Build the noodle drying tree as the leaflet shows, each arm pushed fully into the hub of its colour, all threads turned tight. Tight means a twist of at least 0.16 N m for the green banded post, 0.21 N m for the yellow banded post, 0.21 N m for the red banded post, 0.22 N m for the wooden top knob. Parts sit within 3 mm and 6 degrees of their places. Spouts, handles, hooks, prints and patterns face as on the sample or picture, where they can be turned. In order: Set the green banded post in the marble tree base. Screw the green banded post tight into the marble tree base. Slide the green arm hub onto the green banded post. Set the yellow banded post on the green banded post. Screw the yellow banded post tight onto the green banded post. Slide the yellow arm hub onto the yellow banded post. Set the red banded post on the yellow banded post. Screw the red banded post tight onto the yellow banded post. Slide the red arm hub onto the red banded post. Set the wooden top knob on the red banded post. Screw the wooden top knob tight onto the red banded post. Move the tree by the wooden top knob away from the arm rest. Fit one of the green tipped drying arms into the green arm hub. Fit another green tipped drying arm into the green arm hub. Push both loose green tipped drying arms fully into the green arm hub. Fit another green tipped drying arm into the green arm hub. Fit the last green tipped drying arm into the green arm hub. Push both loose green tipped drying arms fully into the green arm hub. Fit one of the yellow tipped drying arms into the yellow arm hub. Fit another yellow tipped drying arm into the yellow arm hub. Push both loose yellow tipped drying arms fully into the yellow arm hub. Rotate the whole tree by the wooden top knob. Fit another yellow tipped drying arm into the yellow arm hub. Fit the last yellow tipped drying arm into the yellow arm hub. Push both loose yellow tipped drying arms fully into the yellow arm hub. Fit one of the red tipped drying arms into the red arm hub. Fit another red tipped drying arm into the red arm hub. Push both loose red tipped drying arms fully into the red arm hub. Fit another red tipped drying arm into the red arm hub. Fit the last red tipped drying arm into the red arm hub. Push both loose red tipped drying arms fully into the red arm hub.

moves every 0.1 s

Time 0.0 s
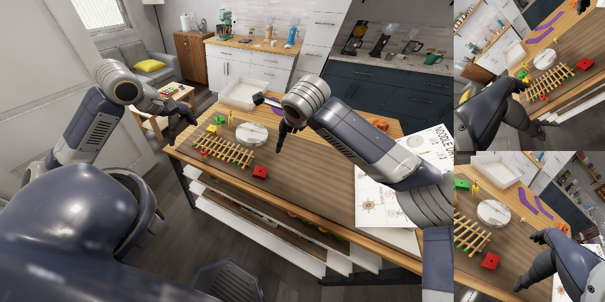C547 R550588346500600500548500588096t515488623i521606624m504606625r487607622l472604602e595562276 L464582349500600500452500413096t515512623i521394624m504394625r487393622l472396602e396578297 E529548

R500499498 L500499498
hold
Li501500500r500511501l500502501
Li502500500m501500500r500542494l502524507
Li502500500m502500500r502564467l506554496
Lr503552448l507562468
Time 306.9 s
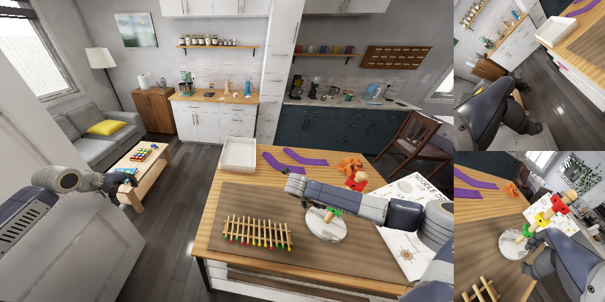C537 R589646344513599503595487528029t515526624i524568625m506570625r489540566l478539560e613573283 L401622343497600502480501402074t515498624i524409625m507409626r490460566l479461560e376583242 E500537

R472551492500514499500t500502500i500496500m500496500
R471551492501514499500t500501500i500499500m500498500e465539520
R472551493501515499500t500510498i500495499m500496499r500500498l501500498e461537518
R472551493501515499500t500502500i500497500m500497500r500500499l501500500e458536515
R473550493500514499500t500503500i500496500m500496500e456534511
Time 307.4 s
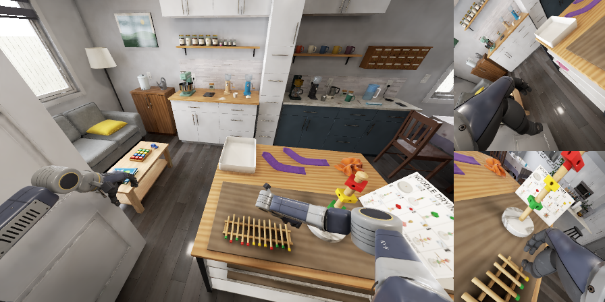C537 R574672341516599500599484503017t515532623i524564625m506565625r490540565l479539559e593595293 L401622343497600502480501402074t515498624i524409625m507409626r490460566l479461560e376583242 E500537

R474547494500513499500m500496501r500500501e455530508
R478539494501511499500t500501500i500499500m500499500e459523505
R485529495501508500500t501511497i499495499m500495498r500500498l500500498e469515503
R492517497501505500500t500501500i500499500m500498500r500501500l500500499
R497507498t500505499i500498499m500496499r500500499
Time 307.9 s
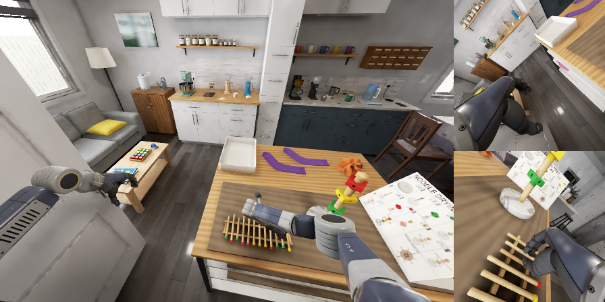C537 R564692338517598498597483485009t516536623i523560625m506560625r490540565l479539559e575606296 L401623343497600502480501402074t515498624i524409625m507409626r490460566l479461560e377583242 E500537

Rt499496502i501502501m500501501r500500501l500500501
Rt500504499i500498499m500498499r500500499l500501500
Rt500496501i500502501m500501501r500500501l500500501
Rt500497501i500501501m500501501
hold
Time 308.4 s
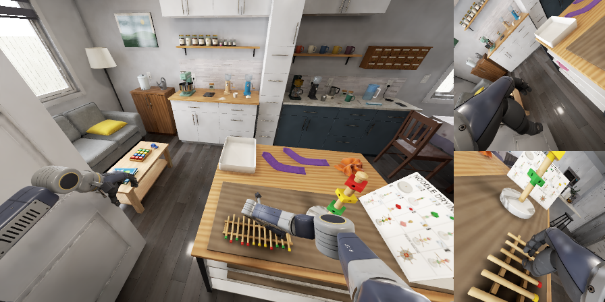C537 R564692338517599498597483485012t515533624i524561626m506560625r490540566l479539560e574606296 L401623343497600502480501402074t515498624i524409625m507409626r490460566l479461560e376583242 E500537

R501499500
hold
hold
hold
R501507498
R501515497499500500500
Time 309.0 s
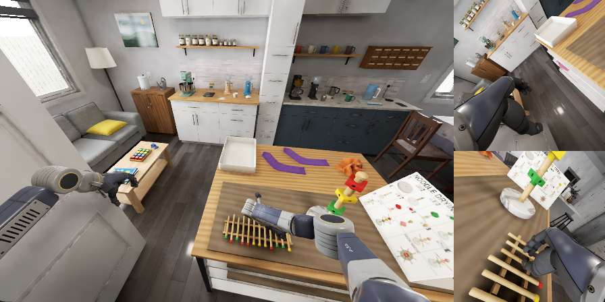C537 R564693338517599498597483485014t515532625i524561626m506561625r490540566l479539560e573607296 L401623343497600502480501402074t515498624i524409625m507409626r490460566l479461560e376583242 E500537

R501518498
R501516499
R501509498
hold
hold
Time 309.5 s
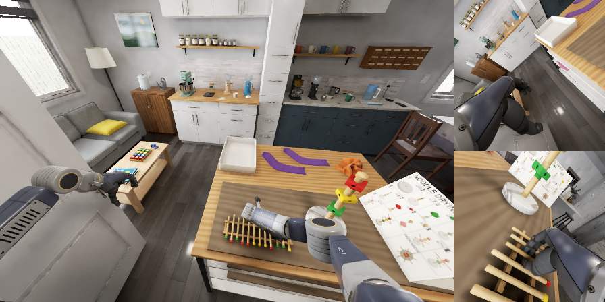C537 R564699338517598497597483485012t515534624i524561626m506560625r490540566l479539560e569609295 L401623343497600502480501402074t515498624i524409625m507409626r490460566l479461560e376583242 E500537

Rt499504500i500494500m500496500
R500500499t499505500i500493500m500495500
Ri500493499m500495500
Rt500502499i500497499m500499499
Rt501507497i499496498m500497498r500500499l500500499
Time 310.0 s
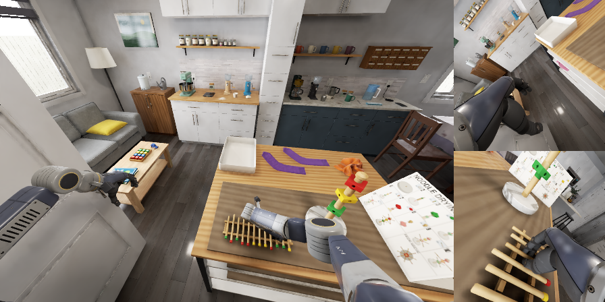C537 R564700338517598497597483485007t515535625i524557626m507557626r490540566l479539560e569610295 L401623343497600502480501402074t515498624i524409625m507409626r490460566l479461560e376583242 E500537

Rt502512496i498494498m499496497r500500497l501500497
Rt502513496i498494498m499495498
Rr500500497
Ri499493497r500500497l501500497
hold
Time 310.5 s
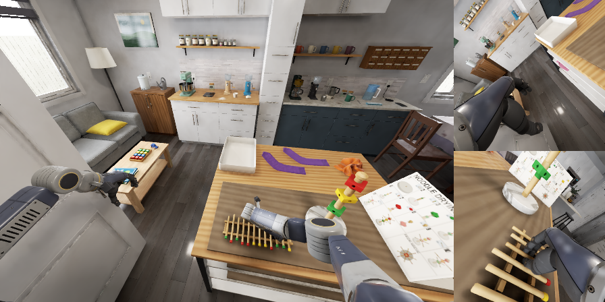C537 R564700338517598497597483485005t515537624i524557626m506557625r490540562l479539556e569610295 L401623343497600502480501402074t515498624i524409625m507409626r490460566l479461560e376583242 E500537

Rr500500497
Rr500500497l500500498
hold
hold
Rr500501498l500501498
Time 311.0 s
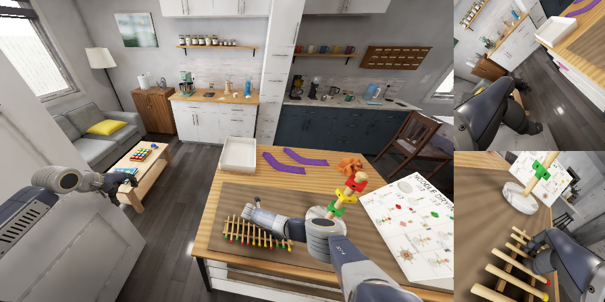C537 R564700338517598497597483485005t515537624i524556625m506557625r491540559l479539553e569610295 L401623343497600502480501402074t515498624i524409625m507409626r490460566l479461560e376583242 E500537

R501493499
R501483499
R501475499500497500500r499501499l500501499
R500471497500492499500e521487503
R498468497500484498500e523483503
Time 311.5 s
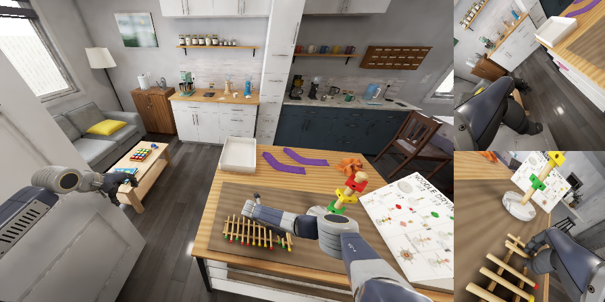C537 R563688338518598499598482494005t515537624i524556625m506557625r490541557l478541551e576606295 L401623343497600502480501402074t515498624i524409625m507409626r490460566l479461560e376583242 E500537

R495466495500475497500r500502499l500501500e526481502
R493468493501469497500e526480501
R491475492502467497500e522480501
R490480491502467497500e517479503
R489483490502467497500e515477504
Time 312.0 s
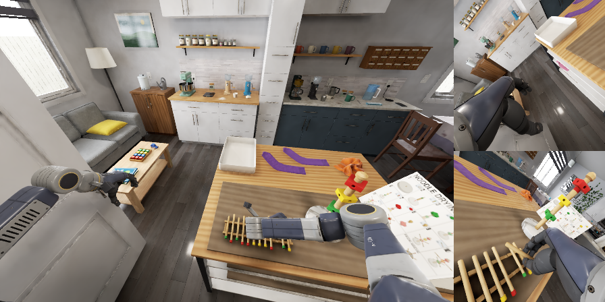C537 R558673335521597514584475549005t515537624i524556625m506557625r490543556l478542551e589594296 L401622343497600502480501402074t515498624i524409625m507409626r490460566l479461560e376583242 E500537

R490483491502468497500e513475504
R491484491502469497500e515479499
R492486492502472497500e519489491
R494489494502479498500e518495489
R497493495501487499500e513497491
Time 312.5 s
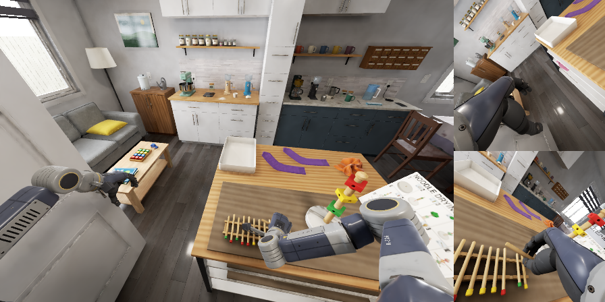C537 R554666332516595526549469582005t515537624i524556625m506557625r490543556l478542551e598586294 L401623343497600502480501402074t515498624i524409625m507409626r490460566l479461560e376583242 E500537

R499497497500494500500e506499495
R500499499
hold
hold
B501497498
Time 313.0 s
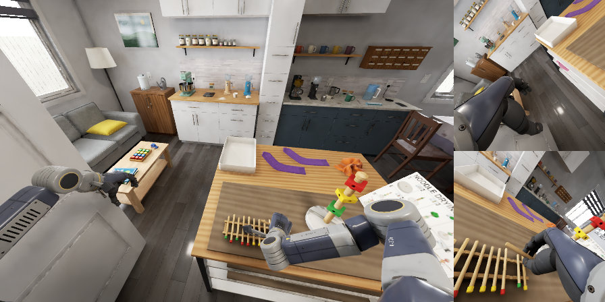C537 R553666332515595526546470583005t515537624i524556625m506557625r490543556l478542551e600585293 L401623343497600502480501402074t515498624i524409625m507409626r490460566l479461560e376583242 E500537

B503490491
B506478481
B509467470
B511457462
B513449455
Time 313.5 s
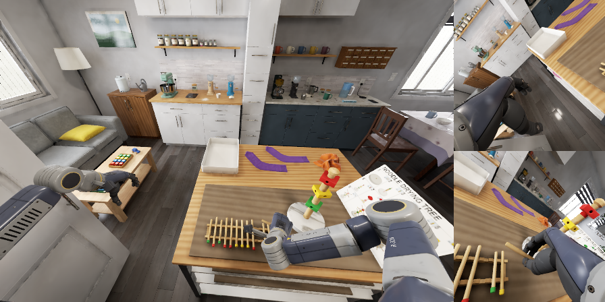C536 R555666332515595526546470583005t515537624i524556625m506557625r490543556l478542551e598585294 L402623344498600502480502402074t515498624i524409625m507409626r490460566l479461560e375583240 E500537

B514443450
B515439446
B515438445
B514439446
B514442448
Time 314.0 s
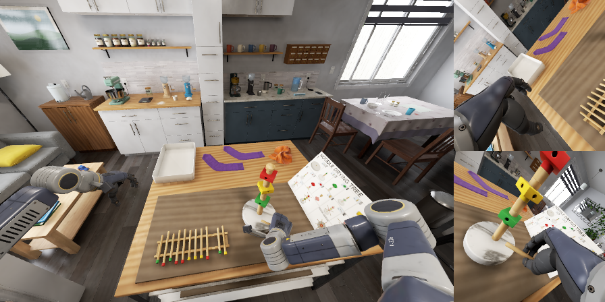C537 R553666331515595526546470583005t515537624i524556625m506557625r490543556l478542551e595585293 L401623343497600502480501402074t515498624i524409625m507409626r490460566l479461560e372583238 E500537

B513447452
B512454459
B509463467
B507473476
B504484486
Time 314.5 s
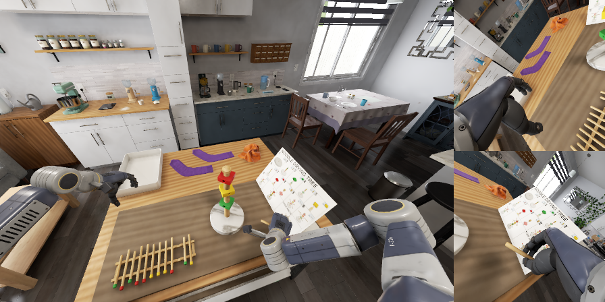C537 R552666331514595526546470583005t515537624i524556625m506557625r490543556l478542551e596585293 L400622343497600502480501402074t515498624i524409625m507409626r490460566l479461560e373583240 E500537

R495498498
hold
hold
hold
hold
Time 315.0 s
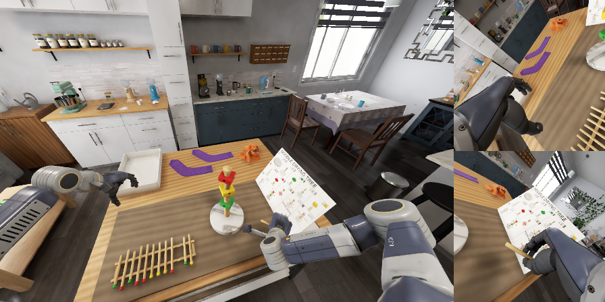C536 R554665332515595527546469583005t515537624i524556625m506557625r490543556l478542551e601585293 L401623343498600502480502402074t515498624i524409625m507409626r490460566l479461560e378583242 E500537

hold
hold
Rt501512496i498494498m500494497
hold
hold
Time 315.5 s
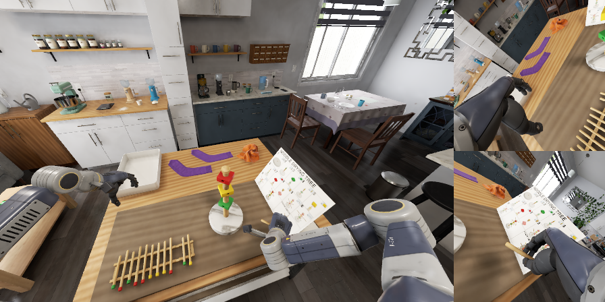C537 R553666332515595526546470583005t515537624i523556626m506557625r490543556l478542551e600585293 L401623343497600502480501402074t515498624i524409625m507409626r490460566l479461560e376583242 E500537

L499507494501494500500t500497500i499501500m500501500
L500516489501486501500t500493500i499503500m500503499r500500499l500500499
L500523483501479501500t500498500i500501500m500501500r499500500l501500500
L499529478502474501500t500493500i500504500m500504500r500499499l500500499
L498533476503471501500t500497500r500500501l500500501
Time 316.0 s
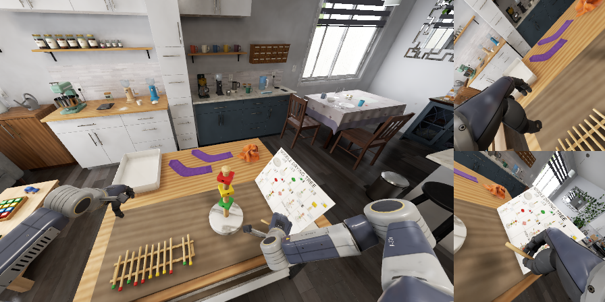C537 R553666332515595526546470583005t515537624i523557626m506557625r490543556l478542551e600585293 L399635335495600503515504401065t515492624i524412625m507412625r490460565l479461559e379591234 E500537

L498534477503470501500t500495500i500505500m500505500
L497534477503469501500t500495500i500505500m500505500e524538487
L497534477502469502500i500509500m500509500
L497534477502470502500t500496500i500505500m500505500
L498533477502470502500t500496500i500505500m500505500e530530494
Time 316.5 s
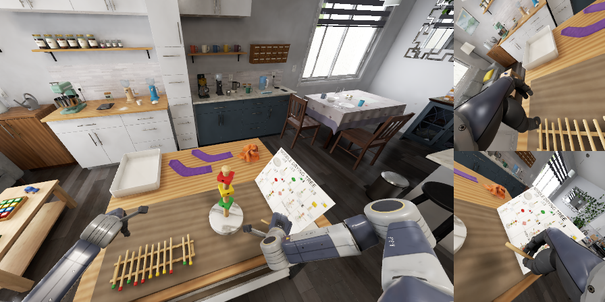C537 R553665332515595526546470583005t515537624i523557626m506557625r490543556l478542551e600585293 L398654323492600504566509426050t515486624i524421625m507421625r490460566l478461560e393612226 E500537

L498534477502469502500i500505500m500505500e517517501
L497535477502469502500t500493500i500509500m500505500e504506509
L496535479502470502500t500491500i500505500m500505500e501504514
L497535481502470502500t500493500i500505500m500505500e512513514
L497535482502469502500i500505500m500505500e524522512
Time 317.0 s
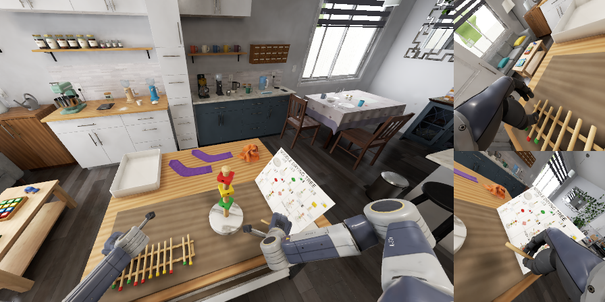C536 R553666332515595526546470583005t515537624i523557626m506557625r490543556l478542551e600585293 L396674312486599502596514475033t515477624i524429625m507429625r490460566l478461560e400619230 E500537

L498535483501469502500t500494500m500505500
L499533485501471502500t500497500i500505500m500505500
L500531486501473502500t500496500i500505500m500505500
L499526489501478501500t499496500i500505500m500505500
L499519492500485501500i500505500m500505500
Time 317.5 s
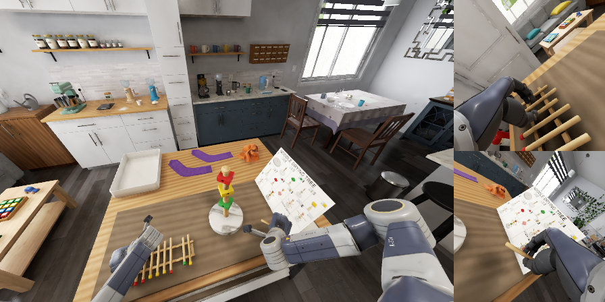C537 R553666332515595526546470583005t515537624i523557626m506557625r490543556l478542551e599585293 L395690305484599496596517523019t515471624i524437625m507436625r490460566l478461560e416630236 E500537

L499509496500492501500t500496500i500503500
L500502498t500497499i500502499m500502499r500500499l500500499
Lt501491497i499505498m500505498r500500498l501500498
Lt500498500i500501500m500501500r500499500l500500499
L500500499t500495499i500502500m500503499r500499499l500500499
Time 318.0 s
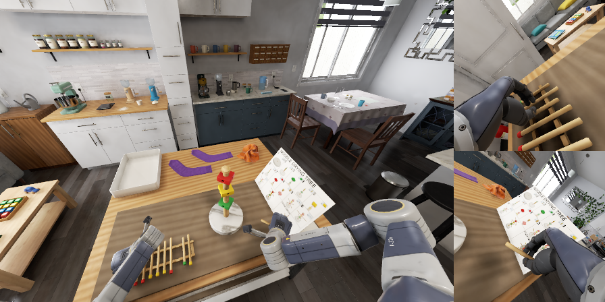C536 R553666332515595526546470583005t515537624i523557626m506557625r490543556l478542551e600585293 L395692304483598495595517528008t515464623i523442625m507441625r490460565l479461559e418631238 E500537

L501507500t501493498i500503499m499503499r500500497l500500498
L502515500t500503501i500498501m500498501r500500501l500500501
L502517499
L501515499r500500502e499500505
L501509499
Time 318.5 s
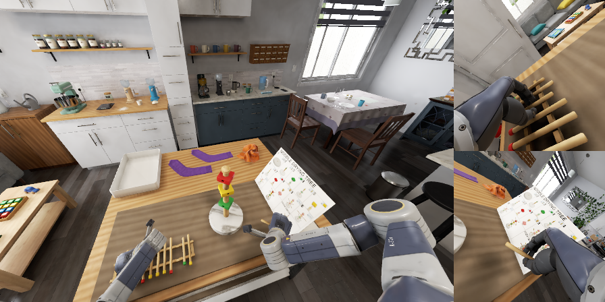C537 R553666332515595526546470583005t515537624i523557626m506557625r490543556l478542551e600585293 L395699305483598495595518527012t515467624i523440626m506439625r490460566l478461560e419631240 E500537

hold
L500500498500500499500
Lt500496500i500505500m500504500
Li500506499m500505500
L500500499t500496500i500507499m500505500
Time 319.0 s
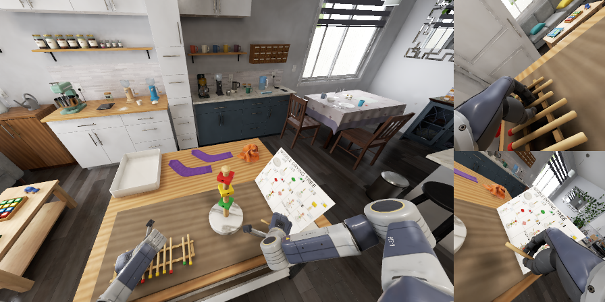C537 R553666332515595526546470583005t515537624i523557626m506557625r490543556l478542551e600585293 L395700304484599495595517527007t515465625i524443626m507442626r490460566l478461560e419631240 E500537

Lt500499499i500502499m500501499
Lt500494498i499503499m499502498r500500499l501500499
Lt501489496i499504498m499504497r500500497l501500497
Lt501488496i499505498
Lr500500497l501500497
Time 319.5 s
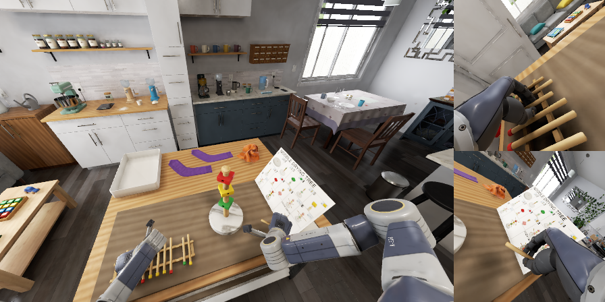C537 R553666332515595526546470583005t515537624i523557626m506557625r490543556l478542551e600585293 L396700305484599495595517527005t515464624i524444625m506443625r490460563l479461557e419631240 E500537

Li499506498r500500497l501499497
hold
Lr500500497l500500498
Lr499500497l500500498
hold
R499499500 L500498499
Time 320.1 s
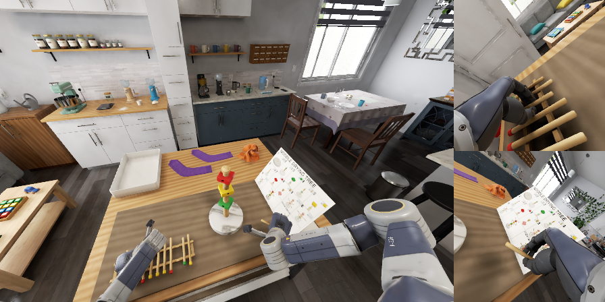C537 R553666332515595526546470583005t515537624i523557626m506557625r490543556l478542551e600585293 L396700305484599495595517527005t515463624i524444625m506443625r490460558l479460553e419631240 E500537

R492499504502500499500 L500489499r500499498l500499499
R483500509504499498500 L500479499500501500500
R473500514506499496500 L499477502500505500500
R465499519508499495500e462516517 L499480506500511500500r500499499l500499499
R459500521510499495500e455515518 L499484512500520499500
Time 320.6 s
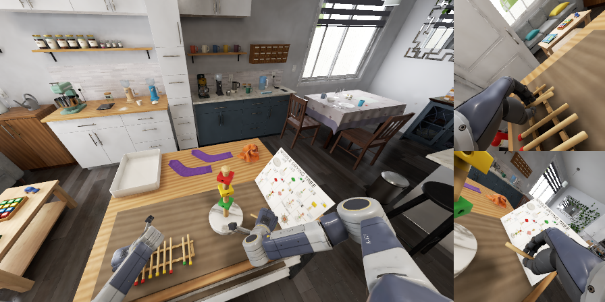C537 R540666340520591536543458580005t514537624i523557626m506557625r490543556l478542551e588592299 L395690307484599497597517515005t515463624i524444625m506443625r490459557l478459552e416630237 E500537

R458500522510499496500e454515514 L498486516500528499500
R464500519508499496500e461512509 L498487518500531499500r500498499
R472499515506499497500e469508506 L500487518500532499500
R480499510504499499500i499495498m500495498e478504504 L502487518500532499500
R486499507502499500500 L504487518499531499500
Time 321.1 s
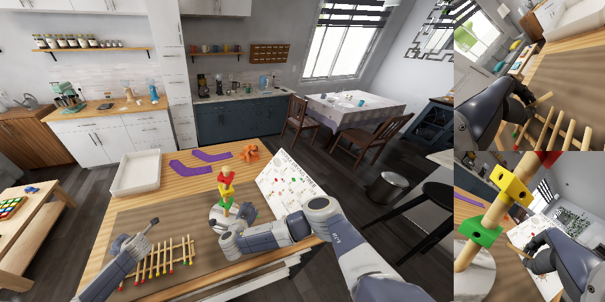C537 R524665350525585547539447575005t515537624i523557626m506557625r490543556l478542551e569597304 L395683318486599505589515458005t515463624i524444625m506443625r490457556l478459551e402620231 E500537

R493500504 L509488520499530499500e472475502
L513488522500528499500e475477507
L519488524500527498500e480480511
L524488524500526499500e483481516
L530489526500525499500
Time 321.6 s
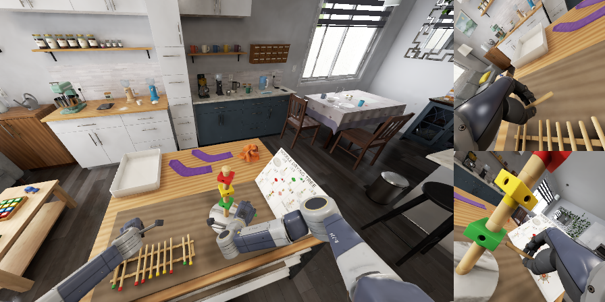C537 R522665351524585547539447575005t515537624i523557625m507557625r490543556l478542551e567597304 L405677331492599510556512418005t515463624i524444625m506443625r490457556l478459551e389608236 E500537

L536490527500524499500
L541490529500523500500
L545490529500521500500e497489541
R501499499 L547491530500520500500e501488545
L548491530499520499500e505487546
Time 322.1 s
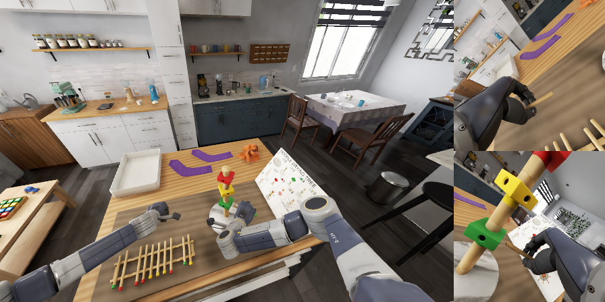C537 R522665350524585547539447576005t515537624i523557625m507557625r490543556l478542551e567598304 L429673348497599511518511402005t515463624i524444625m506443625r490457556l478459551e386601255 E500537

L549490530499521499500e508485547
L549491529500521500500e512483549
L549491529500520500500e516480549
L549490530500520500500e521477549
L548491530500520500500e526473549
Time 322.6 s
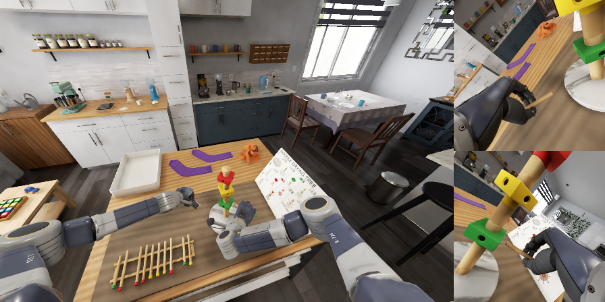C537 R522665350524585547539447575005t515537624i523557625m507557625r490543556l478542551e567597304 L456668365501600509479509403005t515463624i524444625m506443625r490457556l478459551e394591282 E500537

L547492528499520499500
L542492524500517499500
L535492519500514500500
L527495508500508500500
L519497499501503499500
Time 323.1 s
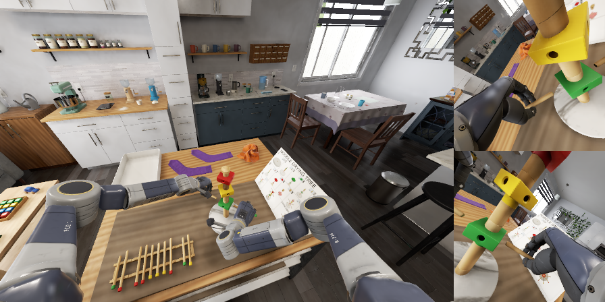C537 R522666350524585547539447576005t515537624i523557625m507557625r490543556l478542551e566597303 L475665375504600508455508411005t515463624i524444625m506443625r490457556l478459551e409578301 E500537

L510499494
hold
L499500498500500500500
hold
hold
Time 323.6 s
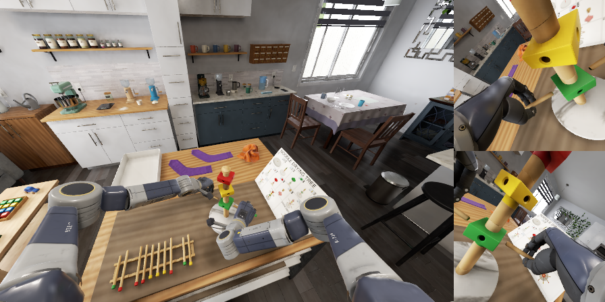C537 R522665350524585547539447576005t515537624i523557625m507557625r490543556l478542551e567597303 L476665374504600508454509411005t515463624i524444625m506443625r490457556l478459551e410579301 E500537

R498500501500501499500 L504499497500499500500
R494501503500502499500 L507500496500498500500e505501503
R493500502 L508501495500498500500e506502503
R494499502 L507500495500498500500e504504501
R494499502 L507500495e504505501
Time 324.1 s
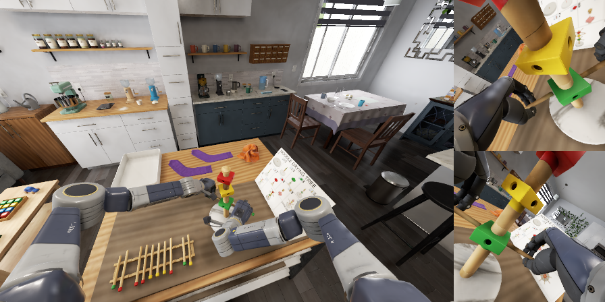C537 R519666352526585547539447575005t515537624i523557625m507557625r490543556l478542551e563598304 L479665373504600508457509410005t515463624i524444625m506443625r490457556l478459551e411580301 E500537

R495500502 L507500495e503502501
R497500501 L507499496e504502502
L506499496e503502501
Le503502501
Rt503512496i500495499 Lt504489497i498507498m500504499
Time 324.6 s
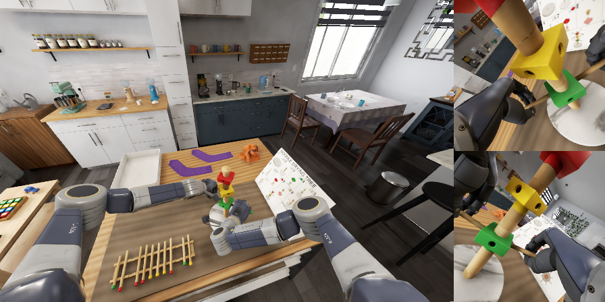C537 R518666353526585547539447575000t515544622i523554624m506554624r490543556l478542551e562598304 L481666372504600508458509410005t513463624i524444625m506443625r490457556l478459551e412582301 E500537

Rt501504499i500496499 L503499497
Rt501502499m500499499
Rt500492503i500502501m500499502r500497510l501497509
Rt500493502m500498502
R502499498
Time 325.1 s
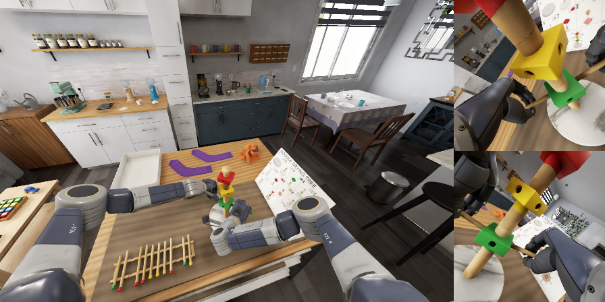C537 R518666352526585547539447575001t515538624i523555626m506552626r490540565l479539559e562598304 L482665372504600508458509410005t514463624i523444626m506443625r490457556l478459551e412582301 E500537

Rt500502499i500498499m500500499l500500502
R502499499t501508498i500495498m500498498r500501499l500501498
Rt501512497i499494498m500497498r500500497l501500497
Rt501510497r500500497l501500497
Rr500500497l501501497
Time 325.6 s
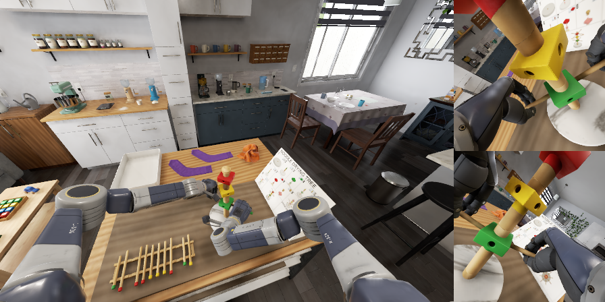C537 R518666352526585547539447575000t516543623i523552625m507551624r490540562l479539556e562598304 L482665372504600508458509410005t514463624i523444626m506443625r490457556l478459551e412582301 E500537

Rt500505498i499498499m499499499l500501499 Lt502495499i500503499m500502499
R502499498t500496500i500504500m500506500r500500501l500500501 L502499498t500499500i500500501m500501500
R503499497t500487501i501511501m500513501 L501499498t500501500i500498500m500498500
Rt500484502m500513501r500499503l500500502 L500499499t500502500i499497500m500497500
R504496495i501511501m500511501r500500502l500500502 L496496500t500504500i500495500m500496500
R508491489i500506500m500505500r500500502 L490489502t501508500i500491500m500492500r500501502l500501501
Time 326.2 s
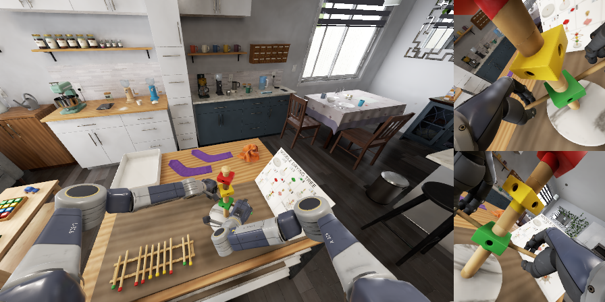C537 R519666352526585547539447575017t515531624i524562626m506564625r490540564l479539558e563598304 L481665372504600508457509410010t514465624i523441626m506440625r490457556l478459551e411581301 E500537

R514489485 L484487506i501492499m500493500r500504503l501503503
R520491483l500500501 L478489509t501505500r500501505l501502505
R528495482e525494497 L472493512499500500500r500501504
R534499481e528493496 L467497515r499499505l500500503
R533505486e526495494 L469503516r500501505
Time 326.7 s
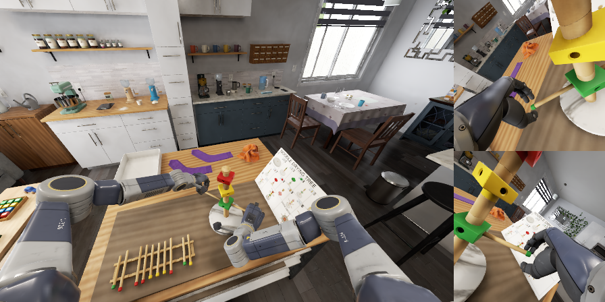C537 R532662343525585547539447575026t515527625i524567626m506567625r490540566l478539560e576595302 L467660379504600507457508410025t515473624i524433625m506433625r490459562l479461556e407573301 E500537

R526515496e517500493 L475512513t500501500l500500502
R518525506500500500500e508507493 L485524507501501500500r500500502
R511533513500499500500e504518488 L495534502r500500501l501500502
R507533515e500519488 L502539500500501500500
R506527513e497516490 L504540499500502501500
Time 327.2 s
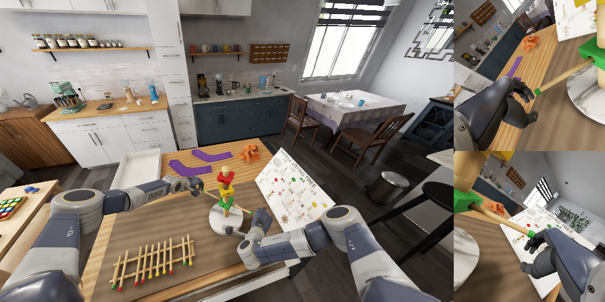C537 R541676346525585547539447575026t515527625i524567626m506567625r490540566l478539560e580601297 L460675383505600507456508410026t515474624i524433625m506433625r490460566l479461559e411586299 E500537

R504517508500499501500e498511493 L504537498l500500501
R502507503e500505496 L503530498
L501519498
L500508498
hold
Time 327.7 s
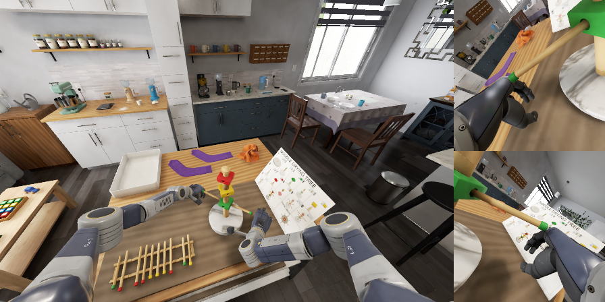C537 R542681349524585547539447576026t515527625i524567626m506567625r490540566l478539560e580604295 L461689383504600507455508411026t515474624i524433625m506433625r490460566l479461560e418600296 E500537

hold
hold
hold
hold
R499499499 L501497498
hold
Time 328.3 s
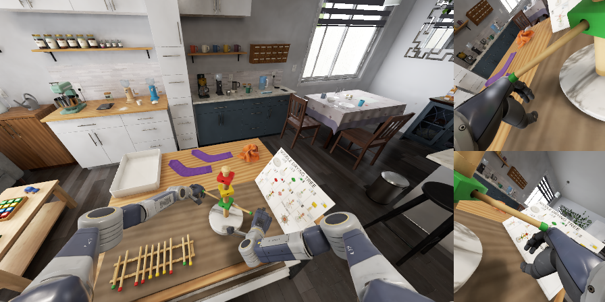C537 R541680349524585547539447576026t515527625i524567626m506567625r490540566l478539560e580604295 L461689383504600507455508411026t515474624i524433625m506433625r490460566l479461560e418599297 E500537

hold
hold
R504497495500501499500
R508494491
R503485489499502497500
